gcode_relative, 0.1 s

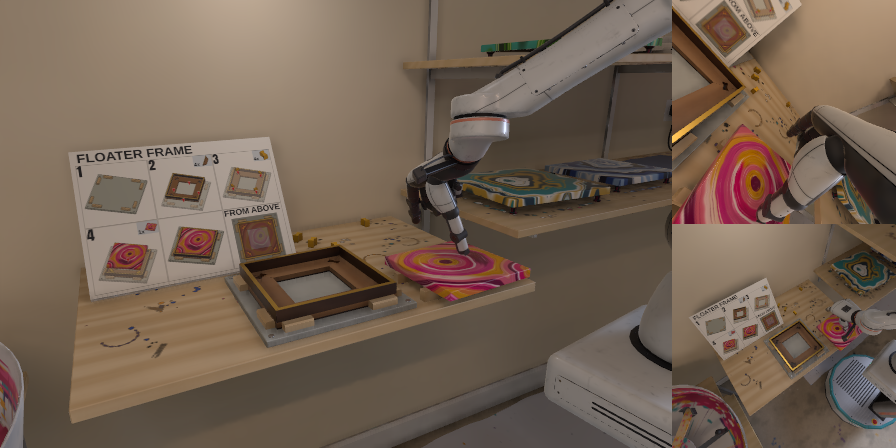R 490 107 936, 7 -30 -95, 98 -14 11, 93, tips 21 -10 176, 22 146 177, 8 62 106, -14 57 93, -31 55 85. Base. Camera -162 773 1240, 80 -52 -30, -55 -84 -2

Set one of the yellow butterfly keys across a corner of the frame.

G91 G1 X3.5 Y-0.7 Z0.2 A0.4 B-0.3 C-0.5 S73.9
M100 (index) 0.1 -5.6 -0.5
